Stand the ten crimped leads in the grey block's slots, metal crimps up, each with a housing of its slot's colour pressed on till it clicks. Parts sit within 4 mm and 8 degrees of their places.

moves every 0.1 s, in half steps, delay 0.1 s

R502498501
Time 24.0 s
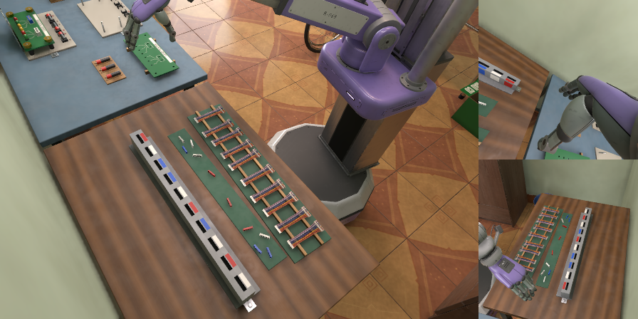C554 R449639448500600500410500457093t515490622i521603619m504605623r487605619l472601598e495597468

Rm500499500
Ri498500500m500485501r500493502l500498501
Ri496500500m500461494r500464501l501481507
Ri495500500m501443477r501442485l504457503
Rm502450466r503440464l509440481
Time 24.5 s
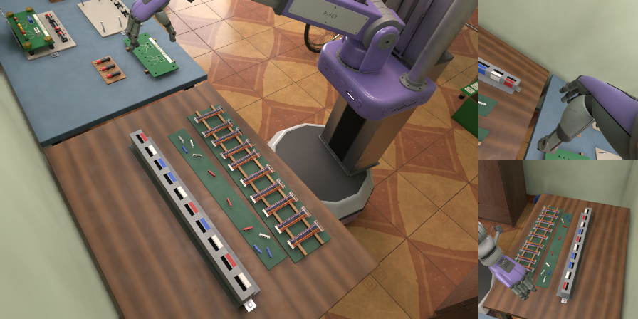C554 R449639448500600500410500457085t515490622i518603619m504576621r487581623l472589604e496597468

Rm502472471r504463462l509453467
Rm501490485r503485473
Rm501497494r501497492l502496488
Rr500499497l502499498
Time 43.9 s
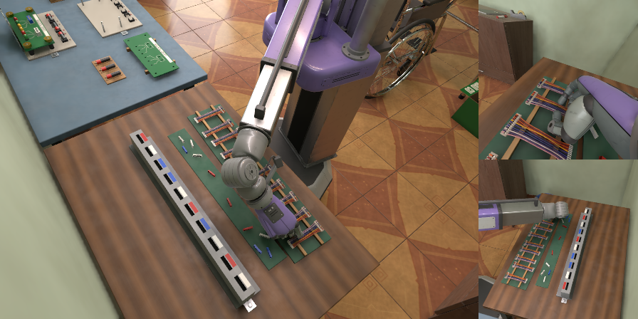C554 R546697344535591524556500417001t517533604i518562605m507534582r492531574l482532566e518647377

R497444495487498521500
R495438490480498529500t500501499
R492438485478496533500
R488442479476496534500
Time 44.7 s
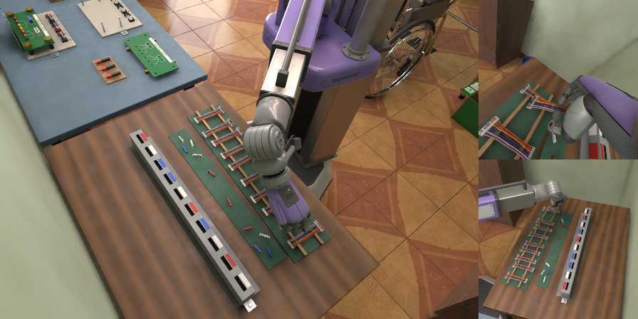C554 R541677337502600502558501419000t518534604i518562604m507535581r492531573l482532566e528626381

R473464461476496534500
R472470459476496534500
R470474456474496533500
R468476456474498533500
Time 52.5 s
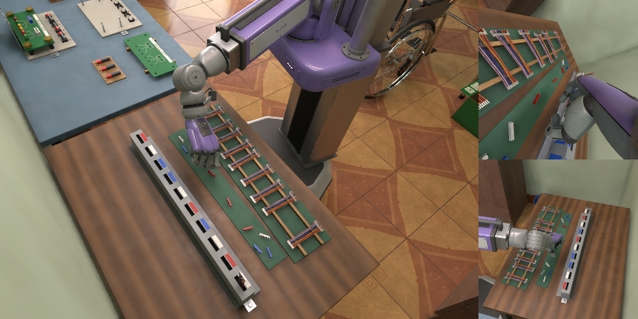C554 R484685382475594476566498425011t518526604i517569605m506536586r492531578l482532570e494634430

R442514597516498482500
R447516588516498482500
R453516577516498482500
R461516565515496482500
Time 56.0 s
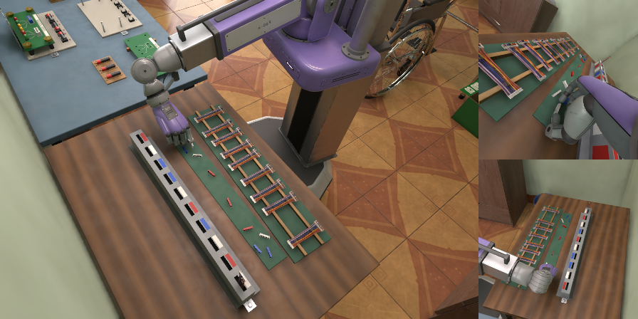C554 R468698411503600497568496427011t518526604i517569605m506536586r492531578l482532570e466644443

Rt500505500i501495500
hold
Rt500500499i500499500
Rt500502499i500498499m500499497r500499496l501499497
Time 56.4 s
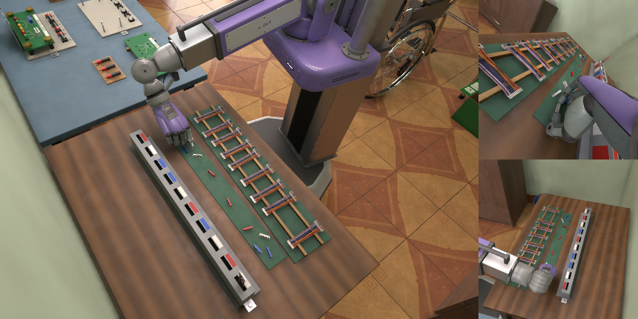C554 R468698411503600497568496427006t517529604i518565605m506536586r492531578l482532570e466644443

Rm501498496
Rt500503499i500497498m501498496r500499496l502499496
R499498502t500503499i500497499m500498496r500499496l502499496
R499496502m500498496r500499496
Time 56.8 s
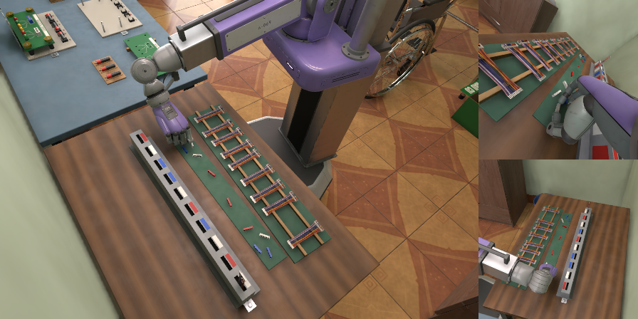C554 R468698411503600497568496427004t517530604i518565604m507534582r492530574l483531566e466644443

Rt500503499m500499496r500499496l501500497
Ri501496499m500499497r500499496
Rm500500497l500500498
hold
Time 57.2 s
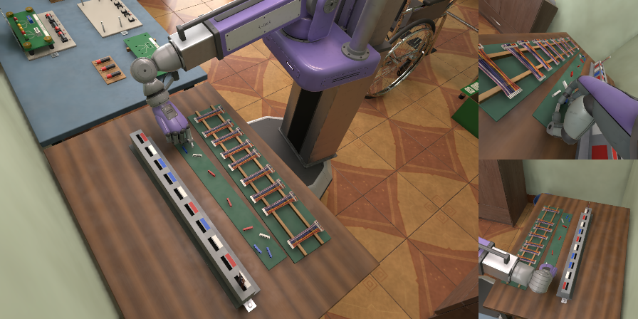C554 R468698411503600497568496427003t517530604i518565605m507533578r492529570l483531562e466644443

Rt501504498i501495497r500500497
R501494503t501506497i501493496m500500497r500500497l501500498
R502488501497500501500m500500496r500500496l501500497
R504474495497502501500t500507497i501492496r500500496
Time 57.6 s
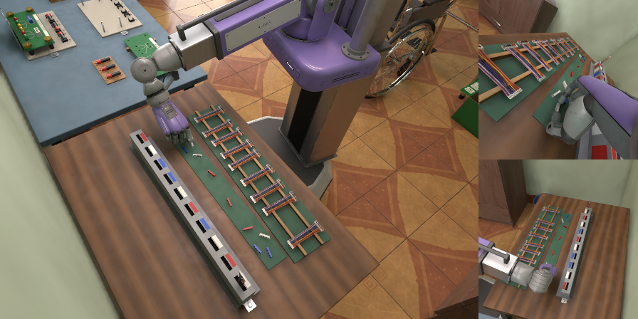C554 R468697411503600497568496427003t518530604i518565605m507533576r492529568l483531561e466644443

R508460488497502503500m500500497l501500498
R518448470494504504500m500500497r499500497
R529442451492504506500
R539442427491506508500
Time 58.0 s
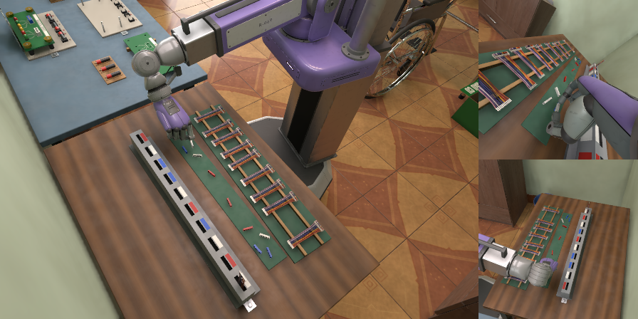C554 R470690407501600494567495426003t518530604i518564605m507533571r492529565l483531557e468638442

R547446410491506508500
R550452401489506507500
R551458399489506507500
R551464397491504508500
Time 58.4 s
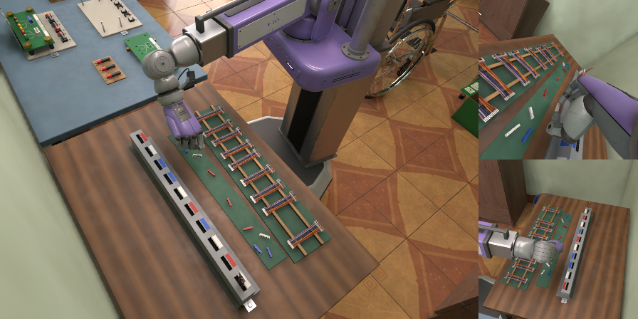C554 R479680389495599489564495424003t518530604i518564605m507533570r492528565l483530557e478630432

R553468393491504508500
R553470391492504506500
R553472393492504506500
R553474391492504506500
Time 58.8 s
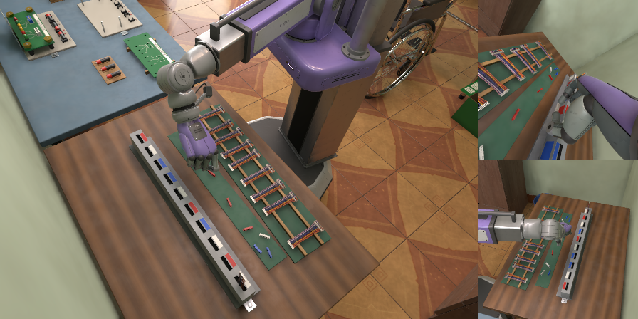C554 R489674368490598485562494422003t518530604i518564605m507533570r492528565l483530557e488625417

R553476391492504506500
R551478391492506506500
R551480391492504506500
R549484390491504508500
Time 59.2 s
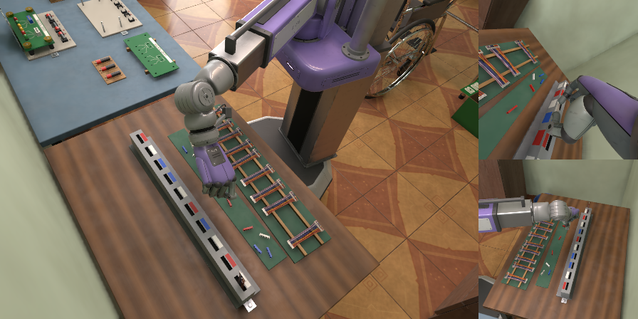C554 R498669347486597482560494420003t518530604i518564605m507533570r492528565l483530557e497622400

R549486390491504508500
R547486391491506508500
R544488394491504508500
R538492405491504508500
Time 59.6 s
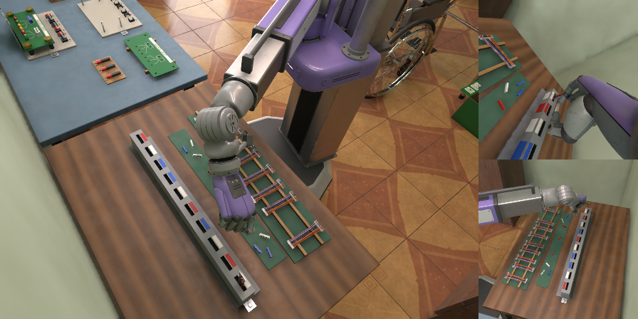C554 R508667325481596478558493419003t518530604i518564605m507533570r492528565l483530557e507620383

R532496416491504508500
R524498428491504508500
R516500440491504508500t499507497i501493497
R508504456491504508500
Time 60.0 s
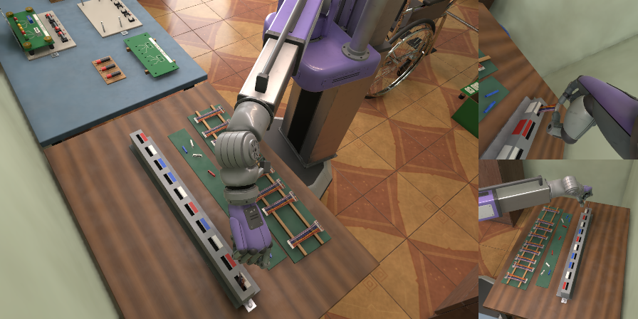C554 R513666309475593474557492418003t518530604i518564605m507533570r492528565l483530557e514620369

R502506469493504508500
R499504485
R499500496497502503500
hold
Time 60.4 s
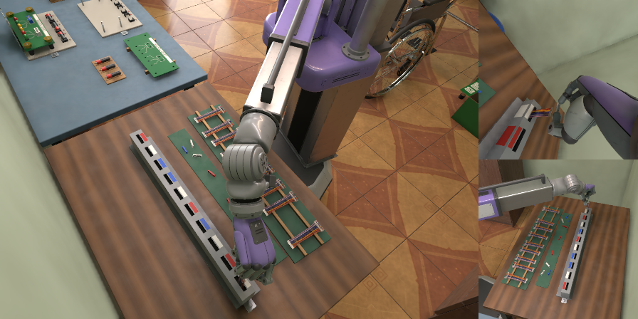C554 R513667303471591471555492417003t517530604i518565605m507533570r492528565l483530557e517622363

hold
hold
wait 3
R501502503496500507500
R501506503490500516500
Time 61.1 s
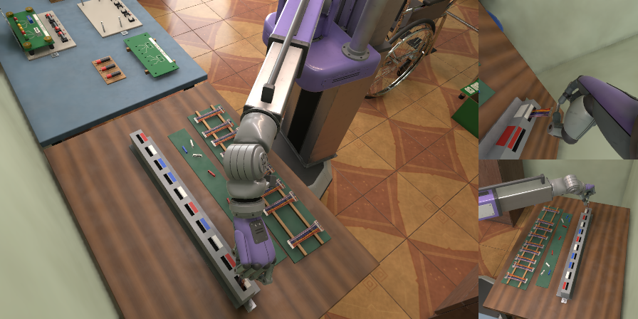C554 R513667304470591471555491417003t517530604i518565605m507533570r492528565l483530557e518622364

R503510503487500521500
R501510504484502522500
R501512504481502525500
R501514504480500529500
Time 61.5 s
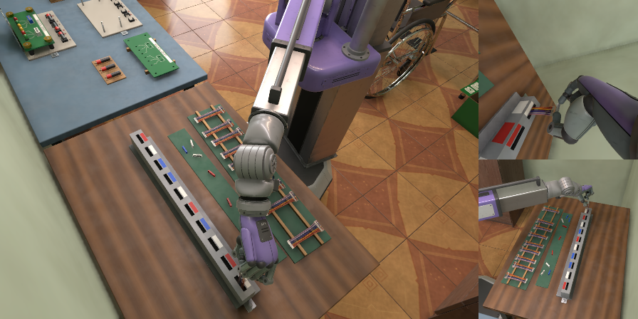C554 R513669303458583463555491417003t517530604i518565605m507533570r492528565l483530557e522626367

R499510502487500521500
R498504499
R496500499497500501500
hold
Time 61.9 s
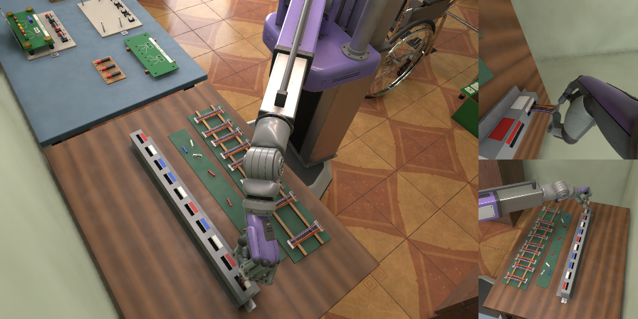C554 R513671303449575457556491418003t517530604i518565605m507533570r492528565l483530557e527631371

R497498501
hold
R500498500
R500498500
hold
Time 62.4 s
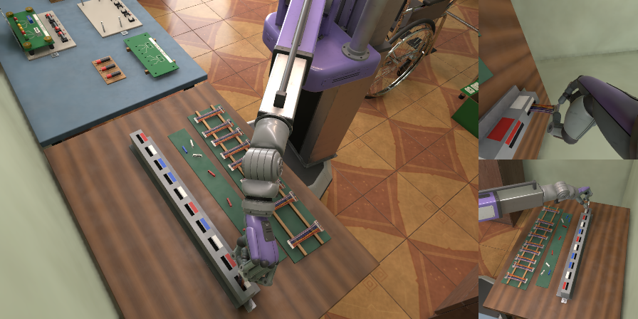C554 R513671303449574457557491418003t517530604i518565605m507533570r492528565l483530557e526632370

hold
R499498504
hold
hold
R500498500
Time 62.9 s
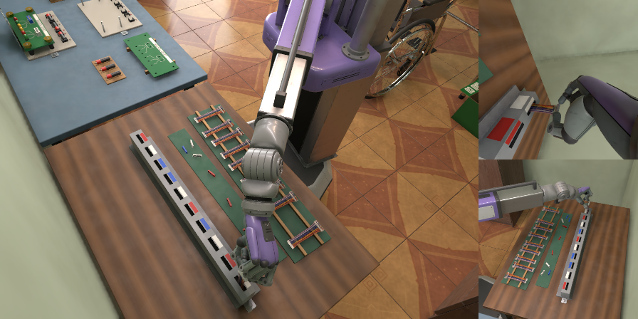C554 R512671303449574457557491418003t517530604i518565605m507533570r492528565l483530557e526632370

hold
hold
R502496501
R503496499
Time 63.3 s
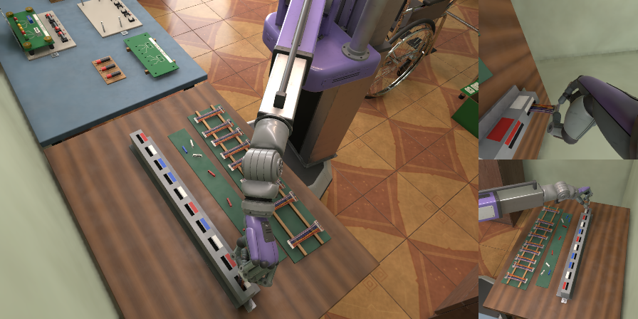C554 R512671303449575457557491418003t517530604i518565605m507533570r492528565l483530557e526632370

hold
hold
hold
R499498504503500497500
R497498503507500492500
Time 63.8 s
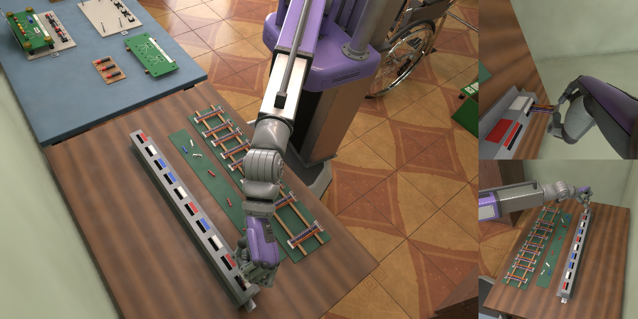C554 R513671302449574457557491418003t517530604i518565605m507533570r492528565l483530557e526632370

R495496503509500486500
R496496501511500485500
R497496501512500483500
R497496501513500481500
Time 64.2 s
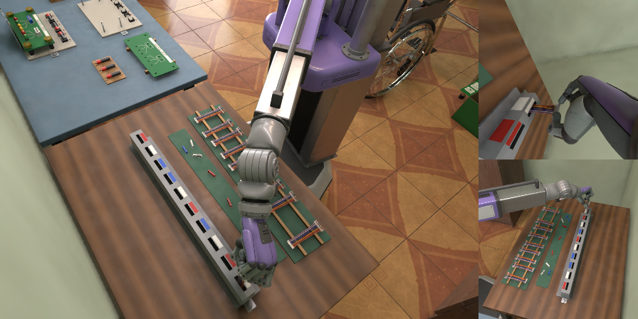C554 R512671302454579460556491418003t517530604i518565605m507533570r492528565l483530557e523630368

R496496501513500479500
R496496501515500480500
R496496499515500480500
R498496499516500478500
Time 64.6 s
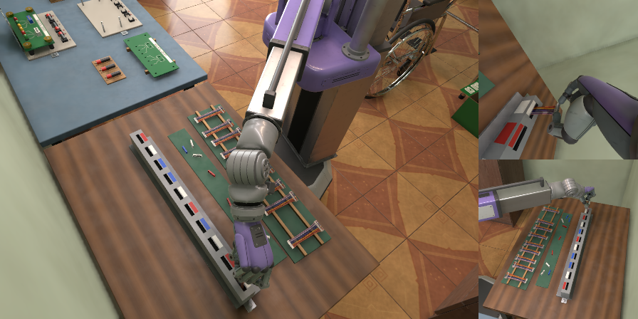C554 R512671302466589469555492417003t517530604i518565605m507533570r492528565l483530557e519626364

R498496499516500478500
R496496501516500476500
R496496501516500476500
R496498499516500476500
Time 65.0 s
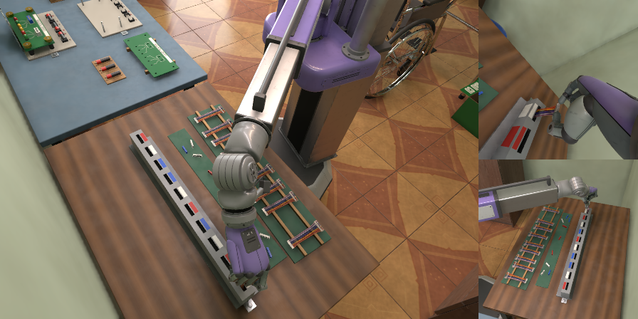C554 R512671302477595477554493416003t517530604i518565605m507533570r492528565l483530557e513624359

R498498499516500476500
R498498499516500478500
R497498501516500478500
R497498501515500482500
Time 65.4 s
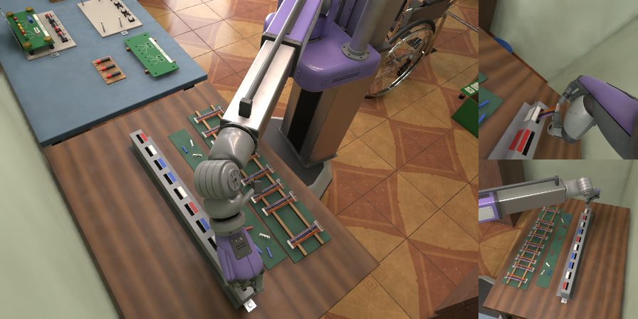C554 R512671302495599489553494415003t517530604i518565605m507533570r492528565l483530557e506623353

R497498501508500488500
R499498502504500495500
hold
hold
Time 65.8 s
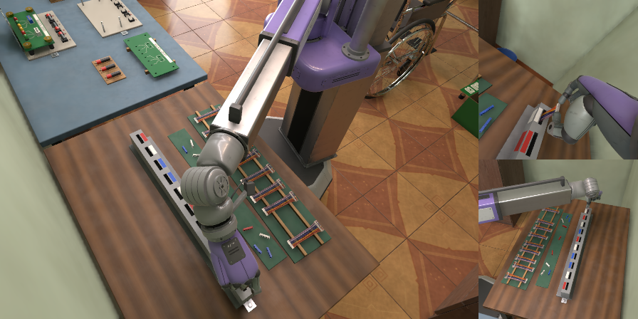C554 R512671302503600496552495415003t517530604i518565605m507533570r492528565l483530557e502622350

R501500503
R501506503
R501510503
R501512503
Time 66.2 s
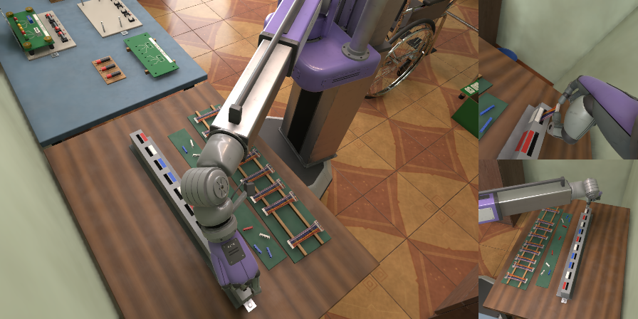C554 R512672303503600496552495415003t517530604i518565605m507533570r492528565l483530557e502623350

R501516503t501507496i501494497
R500520500
Rt502509496i502491497
Rt501513495i502487495l500500501
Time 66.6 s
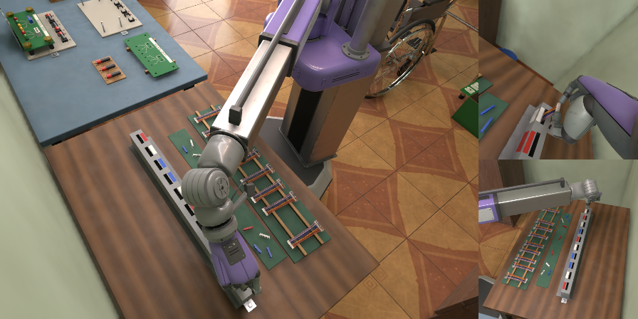C554 R512673303504600495552494415004t517530604i518565603m507533570r492528565l483530557e502624350

R499508502t502517492i503483493
R499500502t501518491i503483492
R499494502l501501500
R499488502t501517491i502484492
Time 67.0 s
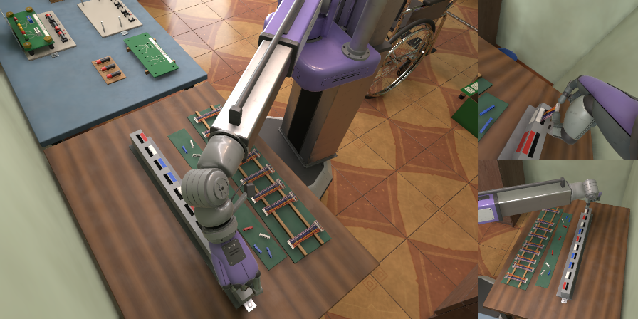C554 R512673303504600496552494415003t518530604i519564604m507533570r492528564l482530557e502624350

R499480502t501516492i500485493
R499474502t501514493i500486493
R499480504t502512494i502488493
Rt502510495i502490494
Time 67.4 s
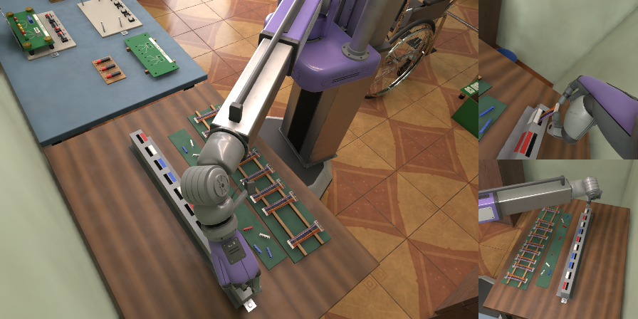C554 R512670302503600496552495415003t517530605i518564605m507533570r492529564l483531557e502622350

R501496503t502509496i502491496
Rt501508496i501492496
Rt501507497i501493497
Rt501506497i501494497
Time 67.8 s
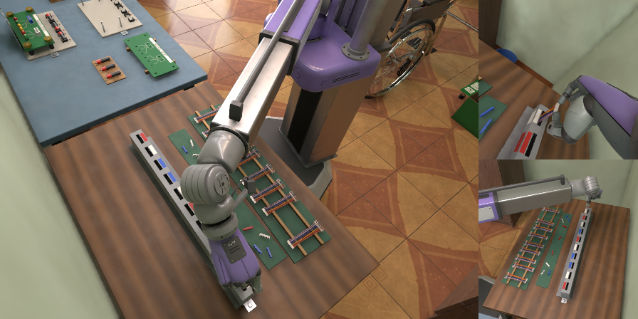C554 R512669302503600496552495415003t517530605i518564605m507533570r492529564l483531557e502621350

R499498502t501505497
R499506502
R499514502t501505498i501495497l501500501
R499516502m500500501
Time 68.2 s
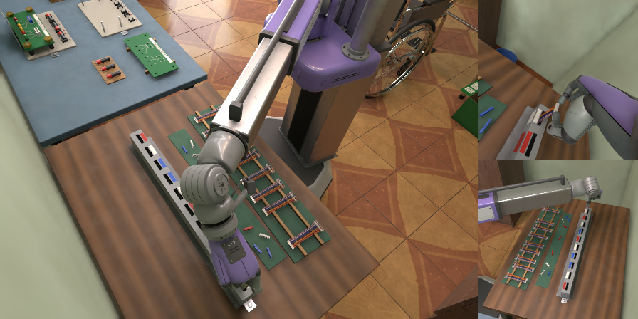C554 R512670302503600496552495415003t518530605i518564605m507533570r492529564l483531557e502621350

R499512502t501504498i501496498
Rt500501500i500499500m500500501r500500499l500500501
R501500503t500499500i500500501m500500499r500500499l500500499
Ri500501500m500500499r499500500l500500499
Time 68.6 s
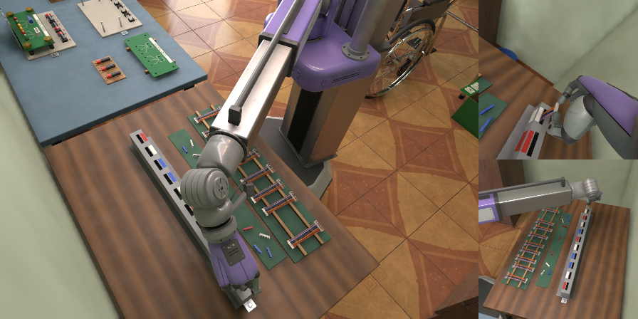C554 R512672302503600496552495415003t517530605i518564605m507533571r492529564l482531557e502623350

Rt500499500i500502500r499500500l501500500
Rt500498500r500500501
Rt500498500i499503501r501500500
hold
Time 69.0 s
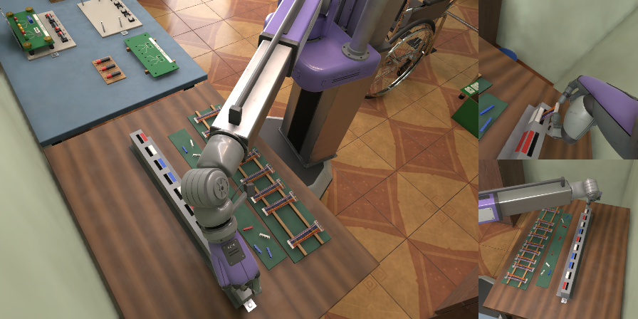C554 R512673302503600496552495415006t518528605i518566605m507533570r492529565l482531556e502623350

Ri499503501
hold
hold
hold
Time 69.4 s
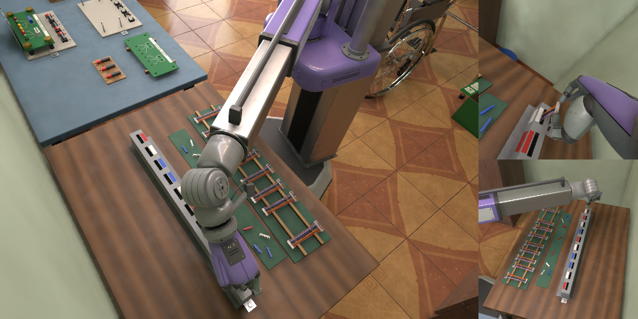C554 R512672302503600496552495415008t518527605i517568605m507533570r492529565l483531556e502623350

hold
R499488502
R503480505t500502499i500498499m499504517r499503513l499501514
R513476513503500497500
R528482524504498493500t500502499m500502510r499502508l500501509
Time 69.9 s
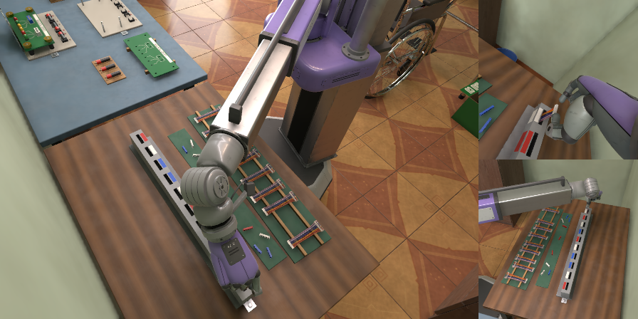C554 R512671302503600496552495415008t518528604i517569606m507533574r492529568l483531560e502622350

R543492535508498488500t500502500i500498500m500501504r500501503l500501504
R557502544511498487500t500501500m500500501r500500499l501501501
R568514554513498485500i500499500m500500498r500499498l501500499
R575522561511498485500t500499500m500501501r500500501l500501501
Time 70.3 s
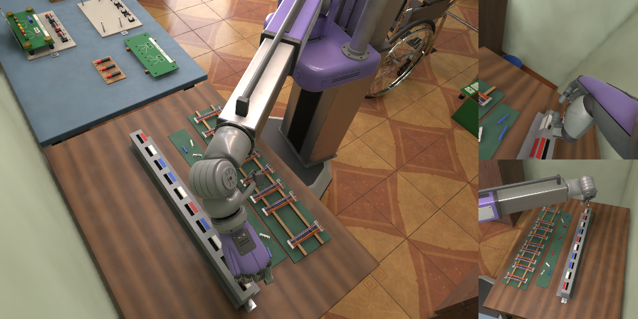C554 R520669308510600501552496415006t518530604i518566605m506536586r492531577l482532570e506621353

R580530565511498485500t500500499i500498499m500500499r500500499l500500501
R582536565511498485500t500501500i500499500m500501502r500500501l500501502
R576540561513498485500t500501500i500498500m500500501r500500499l501500500
R570542557513498485500i500500501r500500501l500500501
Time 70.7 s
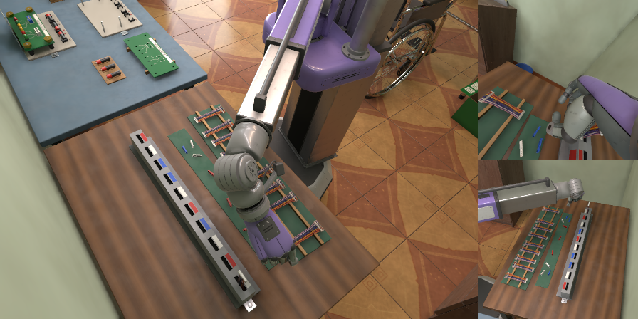C554 R535675320519598509553497415005t517530603i518565605m506536585r492531577l482532570e515627362

R561542550511498487500m500500501
R551540542511498487500i500501500
R539538534511498487500
R531536527510498489500
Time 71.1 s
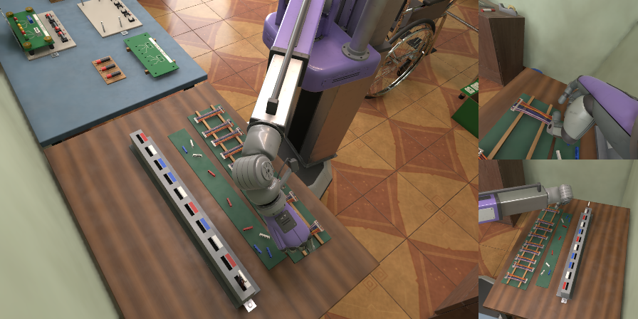C554 R548683330528595516554499416004t517531604i518565605m506536587r492531578l482532570e523635368

R521534520508498488500
R513528513508498490500
R506516506
R501504503
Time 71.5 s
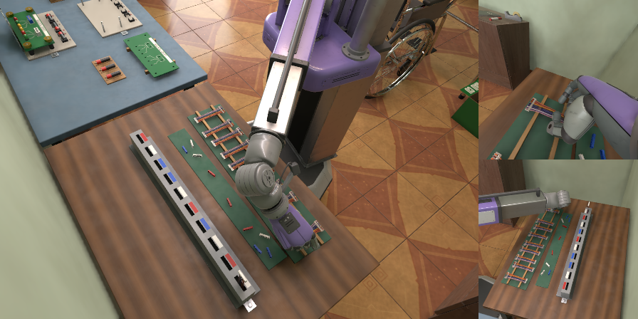C554 R553690334535591522555500416005t517531604i518566605m506536587r492531578l482532570e524642369

hold
hold
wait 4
R500512500
R499522502
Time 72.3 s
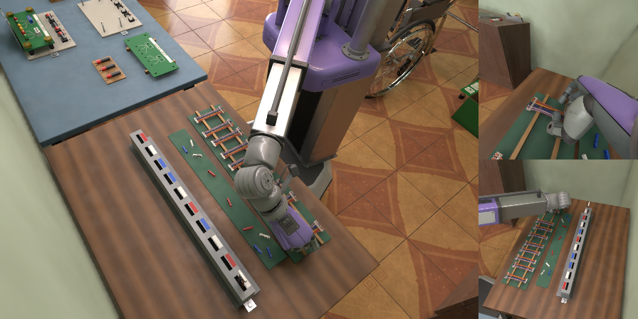C554 R553691335535591523555500417005t517531604i518566605m506536587r492531578l482532570e524643369

R499526502
R499520502
R499512502
R499506502
